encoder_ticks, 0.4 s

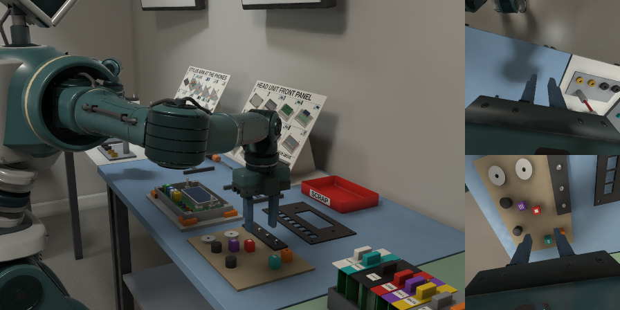R joints 86 91 -95 118 -94 82 -50, 340 -421 86, 0 0 -100, 97 -23 0, 44. L joints 83 74 -82 112 89 -92 27, 401 353 130, -1 0 -100, 19 98 0, 23. Torso joints 386. Base. Camera -311 -1129 507, 61 75 -27, 78 -63 0
3028,3078,963,3385,976,2977,1485,44,2991,2892,1112,3323,3059,1004,2352,23,386,0,0,2048

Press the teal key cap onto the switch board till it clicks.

2991,3106,949,3311,969,2924,1386,44,2991,2892,1112,3324,3059,1004,2352,23,386,0,0,2048
